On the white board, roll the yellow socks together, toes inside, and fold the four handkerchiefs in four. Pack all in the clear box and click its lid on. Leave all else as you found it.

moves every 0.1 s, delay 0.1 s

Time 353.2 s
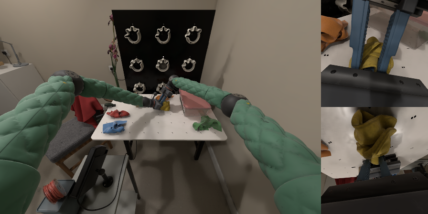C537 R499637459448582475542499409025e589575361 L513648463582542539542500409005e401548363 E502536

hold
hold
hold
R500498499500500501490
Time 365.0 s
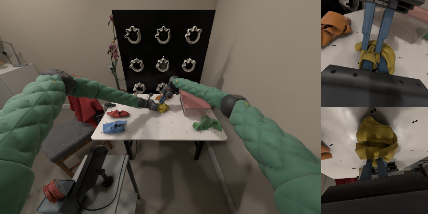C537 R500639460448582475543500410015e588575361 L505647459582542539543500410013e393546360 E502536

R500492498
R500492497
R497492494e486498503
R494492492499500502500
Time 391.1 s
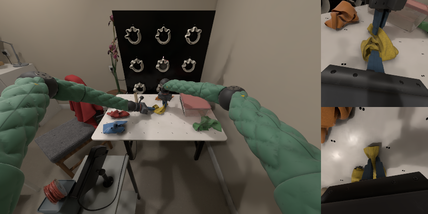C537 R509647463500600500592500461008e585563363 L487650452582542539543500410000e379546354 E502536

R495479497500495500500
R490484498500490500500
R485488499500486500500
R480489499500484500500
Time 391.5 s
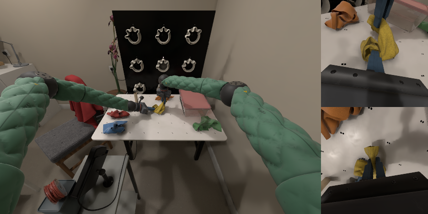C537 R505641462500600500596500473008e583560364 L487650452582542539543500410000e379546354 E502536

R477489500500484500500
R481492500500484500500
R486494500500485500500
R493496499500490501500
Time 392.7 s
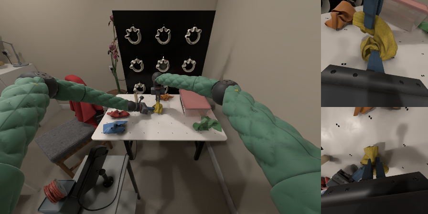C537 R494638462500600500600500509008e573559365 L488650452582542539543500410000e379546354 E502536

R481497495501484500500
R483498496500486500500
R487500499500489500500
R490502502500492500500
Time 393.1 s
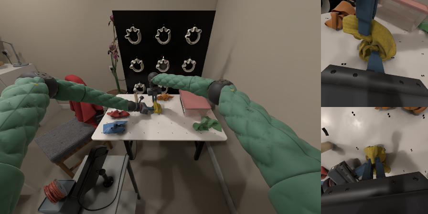C537 R486637461500600500595500530008e568559365 L488650452582542539543500410000e379546354 E502536

R494505506500494500500
R494508507500494500500
R495510507500494500500
R497509506501495500500
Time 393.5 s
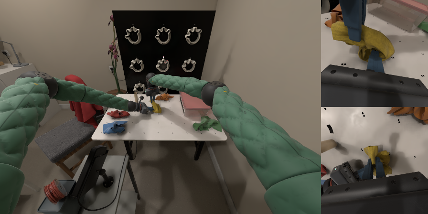C537 R483641464500600499592500539008e561562365 L488650452582542539543500410000e379546354 E502536

R498509505501496500500
R500510504
R500511503
R500512502
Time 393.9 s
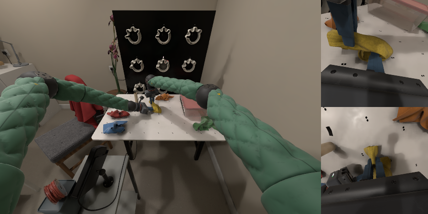C537 R482645466500600500590500543008e556566365 L488650452582542539543500410000e380546354 E502536

R500509501
R500505500
R501501499
hold
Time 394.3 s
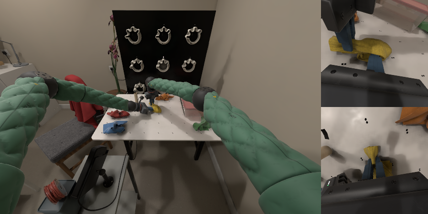C537 R481649467500600500590500543008e553568364 L488650452582542539543500410000e380546354 E502536

hold
hold
hold
R501499498 L500498498
R501501497
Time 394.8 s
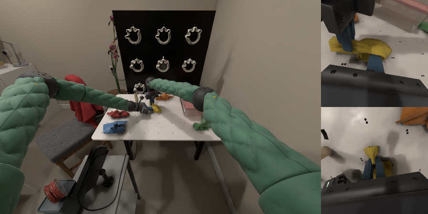C537 R481650467500600500590500543008e553568364 L488650452582542539543500410000e379546354 E502536

R502501496 L499497498
R502501496 L498497497
L495496496
L492497495
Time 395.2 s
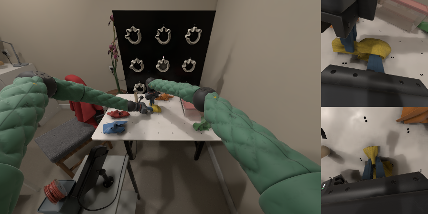C537 R482651467500600500590500543008e554568364 L486649451582542539543500410000e378545353 E502536

L489497493
L487498492
L485497492
R502498498500500500503 L486497492
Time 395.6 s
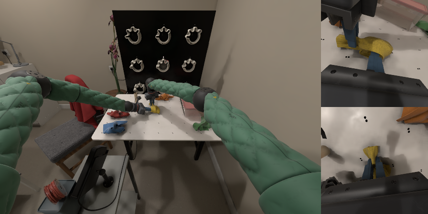C537 R482651467500600500590500543008e554568364 L481649449582542539543500410000e374544351 E502536

L489495493
R501498498500500500512 L490494494
L491491495
R501498498500500500511 L492489494
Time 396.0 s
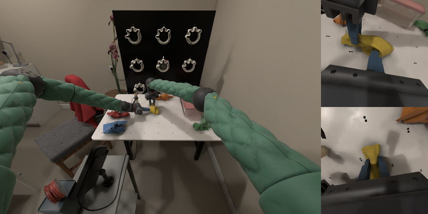C537 R482651467500600500590500543032e554568364 L476647447582542539543500410000e370541348 E502536

L493486494
R501496498500500500503 L492485494
R501486497 L489482494
R502475497500500501504 L488480493
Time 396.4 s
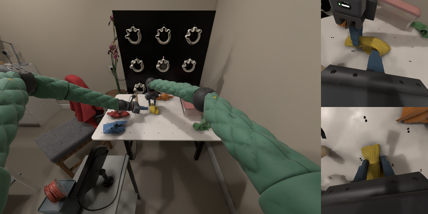C537 R482649467501600500590500543036e555567364 L472642445582542539543500410000e367536345 E502536

R503467497 L490479494
R504468496500502500505 L492483494
R503479495500508500500 L496490496
R503489496500514500505
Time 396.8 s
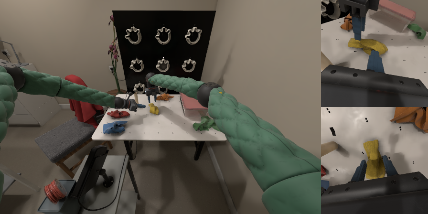C537 R482638466500600500592500539045e559561366 L469635443582542539543500410000e364531343 E502536

R504496496500518500500
R504496495500519500505
R505496494500519500500 L501498499
R504496493500518500504
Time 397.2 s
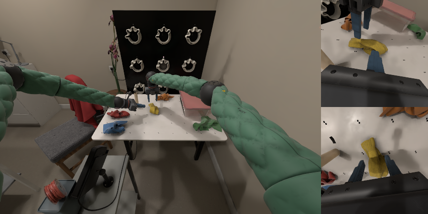C537 R484637464500600500599500514055e563560365 L469636443582542538543500410000e364531343 E502536

R504496493500518500500
R505497494500519500506
R505497494500519500500
R505497493500519500504
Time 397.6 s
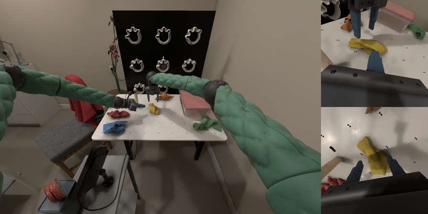C537 R485637462500600500599500487065e566559365 L469635443582542539543500410000e364531343 E502536

R505497493500519500500
R505497493500518500506
R505497494500518500500
R504497494500519500504
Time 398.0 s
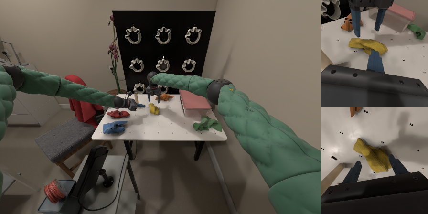C537 R487636460500600500592500462075e570558365 L469635443582542539543500410000e364531343 E502536

R504497494500519500500
R504497494500518500506
R505497494500519500500
R505498494500519500504
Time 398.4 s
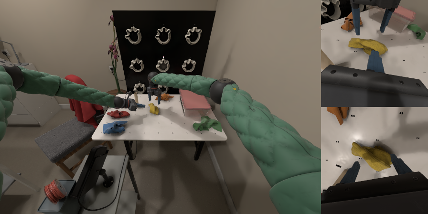C537 R488636458500600500579500438085e573558365 L469635443582542539543500410000e364531343 E502536

R504498495500519500500
R502498495500518500506
R502498496500518500500
R502498496500518500504e490503500
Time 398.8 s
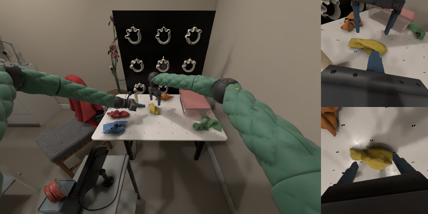C537 R489636457500600500560499420095e575557365 L469635443582542539543500410000e364531343 E502536

R502498497500519500500
R502498498501518500500
R502499498500511500500
hold
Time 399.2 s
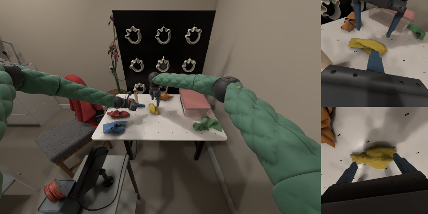C537 R489635456500600500539500408099e576555365 L469635443582542539543500410000e364530343 E502536

R501498499
hold
R500498499500500500486
R499500499499502500500
R497502499498503499471
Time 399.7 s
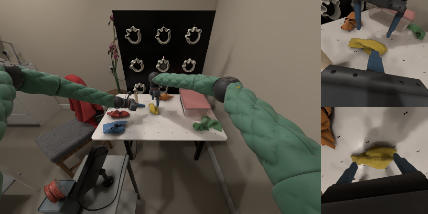C537 R489635456500600499539499408089e575556365 L469635443582542539543500410000e364530343 E502536

R494505499497503499500
R492507500496503499486
R493510499496503499500
R494511499497503498500
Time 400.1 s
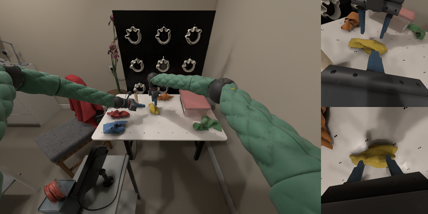C537 R487638457502600494535494407056e568559365 L469635443582542539543500410000e364530343 E502536

R498513499498502499500
R500516499
R502520498
R502520498500500500497
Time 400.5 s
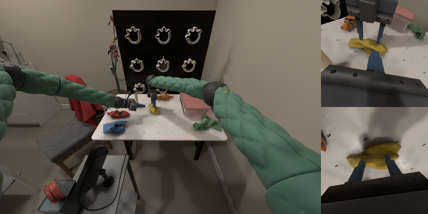C537 R485645457503600491533491406056e564563365 L469635443582542539543500410000e364530343 E502536

R501516499500500500490
R500512499501500500490
R500507498501500500509
R501502498
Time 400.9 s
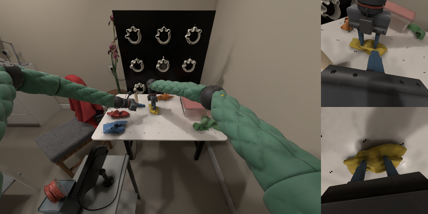C537 R485651457503600492533491406046e563566365 L469635443582542539543500410000e364530343 E502536

hold
R501501499500500500490
hold
R501501498
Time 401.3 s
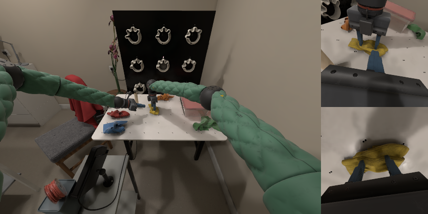C537 R485651457503600491533491406045e562566365 L469635443582542539543500410000e364531343 E502536

hold
R501501498500500500490
R501501498500500500490
R501501499501500500500
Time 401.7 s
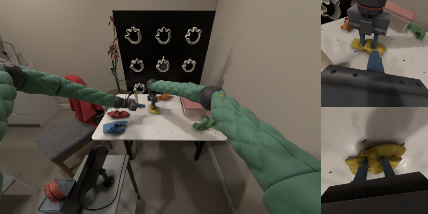C537 R485651457503600491533490406036e562566365 L469635443582542539543500410000e364531343 E502536

R501501499
R501501499501500500490
R501501498500500500490
hold
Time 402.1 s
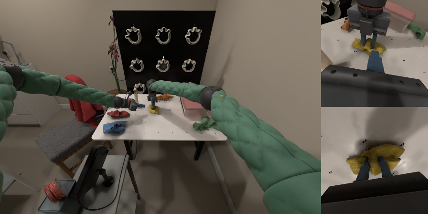C537 R485651457503600491533491406027e562566365 L469635443582542539543500410000e364531343 E502536

hold
R501501499501500500490
R501501499501500500490
R501501498501500500491
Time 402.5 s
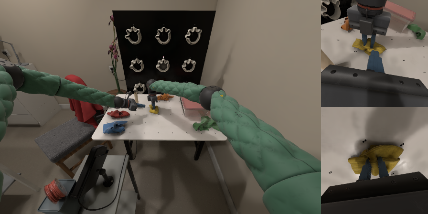C537 R485651457503600491533491406019e562566365 L469635443582542539543500410000e364531343 E502536

hold
hold
hold
R501501499500500500493
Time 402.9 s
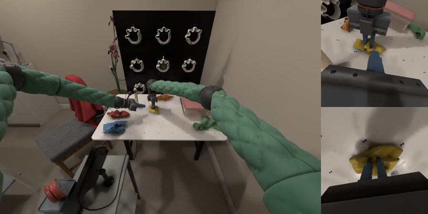C537 R485651457503600492533491406013e563566365 L469635443582542539543500410000e364531343 E502536

R501501499500500500493
R501501498500500500494
R501501498500500500494
R501500498501500500494
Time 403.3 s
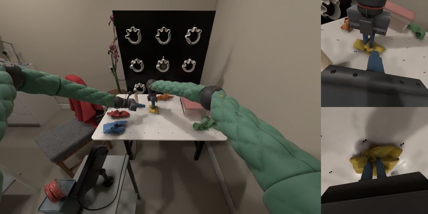C537 R485651457503600491533491406011e562566365 L469635443582542539543500410000e364531343 E502536

R502495497502500501500
R503488496504500501500
R505479493504500501500
R506471490504500501500
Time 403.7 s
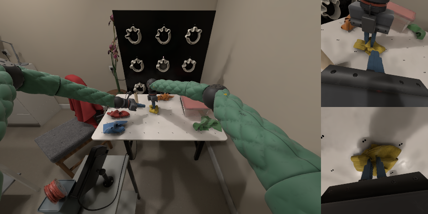C537 R486647456502600495533495406011e568563365 L469635443582542538543500410000e364530343 E502536

R507467489504500502500
R508468487503500502500
R512472481502501501500
R516475475
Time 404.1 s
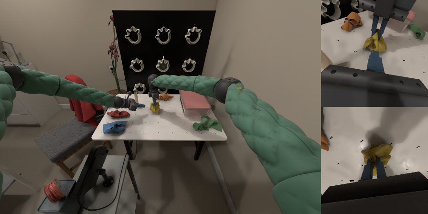C537 R489635451500600500532500405011e581555365 L469635443582542539543500410000e364530343 E502536

R520478469500501500500
R522479466499501500500
R519484470499502500500
R514488478
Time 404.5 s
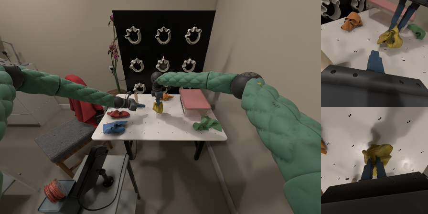C537 R497628439500600501530501405011e596548362 L469635443582542539543500410000e363530343 E502536

R507494487
hold
hold
hold
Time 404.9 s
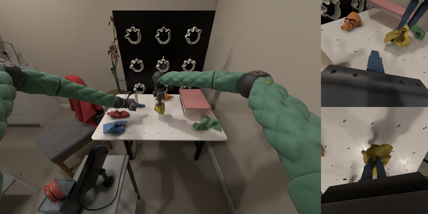C537 R499627436501600500530500405011e599547361 L468635443582542539543500410000e364531343 E502536

hold
hold
R502498499
hold
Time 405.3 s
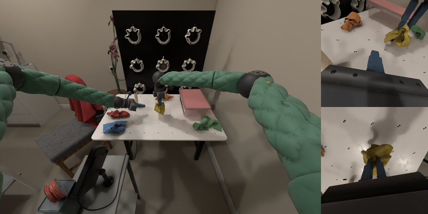C537 R499627436501600500530500405011e599547361 L468635443582542539543500410000e363530343 E502536

hold
hold
R504498493497501499500
R508498485493500498500
R513499476491500498500
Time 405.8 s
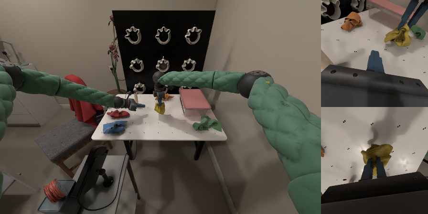C537 R500626434501600497529497404011e600547361 L468635443582542539543500410000e364530343 E502536

R517500467491500498500
R522501458491500497500
R525501453490500497500e520502493
R526501451490500497500
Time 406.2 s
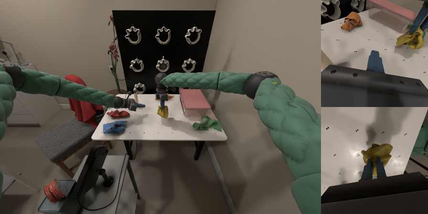C537 R508627418505598484529483406011e609547358 L468635443582542539543500410000e363530343 E502536

R527501449490500497500
R527502449490500497500
R526502452490500497500
R523503456490500497500
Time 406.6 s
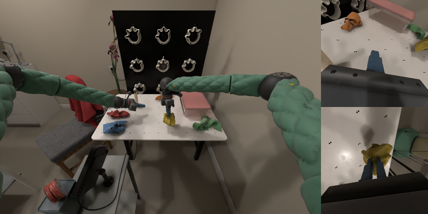C537 R517628400509596473529471409011e621547353 L468635443582542539543500410000e363530343 E502536

R520504462490500497500
R515504471490500497500
R510505482490501497500
R504510494489500497500
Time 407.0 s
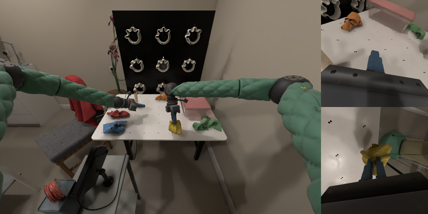C537 R524630387512591460527459413011e626550350 L468635444582542539543500410000e363531343 E502536

R499515505489500497500
R496519514489500497500
R495520518490500497500
R495519518494500498500
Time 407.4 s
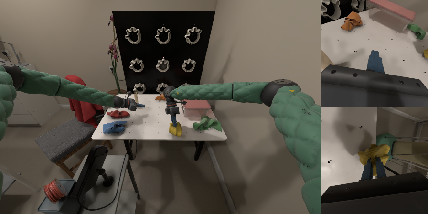C537 R524637390516583447525444421011e617556355 L468635444582542539543500410000e363531343 E502536

R495516518498500499500
R496513516
R496511516
R496509515
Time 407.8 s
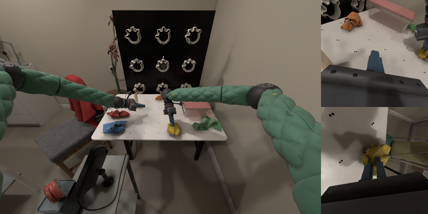C537 R522644397517581444524441423010e610560357 L468635443582542539543500410000e363530343 E502536

R496510515
R497508512
R497505509
R499501505
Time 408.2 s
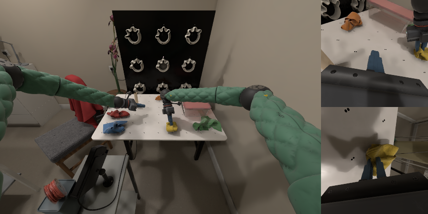C537 R520648403517581444524441423010e605563359 L468635443582542539543500410000e363530343 E502536

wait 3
R501499499
hold
hold
R500500499
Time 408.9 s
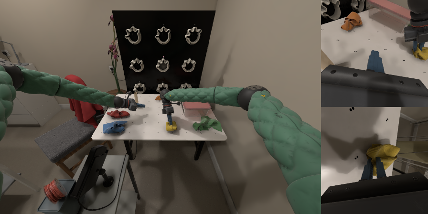C537 R519649404517581444524441423010e604563359 L468635443582542539543500410000e363530343 E502536

hold
hold
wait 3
R501499499500500500514 L500497498
R501499499500500500525 L499495498
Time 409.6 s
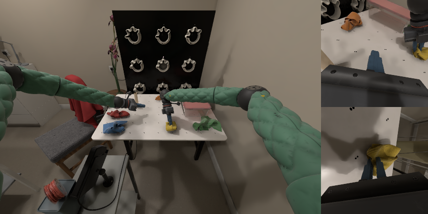C537 R519649404517581444524441423010e604563359 L468635443582542539543500410000e363530343 E502536

L498492497
R501497499 L497490496501500500508
R501493502 L495488494
R500488505 L493485492500500500513
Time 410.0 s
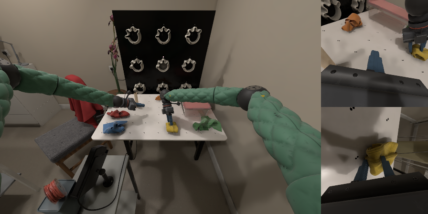C537 R519649404517581444524441423035e604563359 L467632442582542539543500410000e361528341 E502536

R499482508 L490481491
R498478510 L487480490500500500507e496488494
R497476509 L486480489e494491493
R495477507 L485482488500500500503
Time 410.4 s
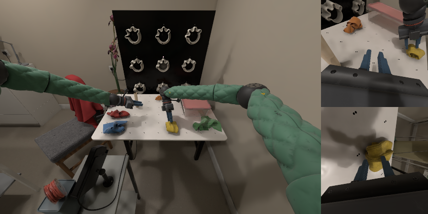C537 R518640409517581444524441423035e602559360 L462625438582542539543500410020e356522336 E502536

R489480505504502502500 L485485487
R479483504509504504500 L485486487500501500503
R467485503512505505500 L483488486
R456485503512505505500 L483488486500502501500e493496492
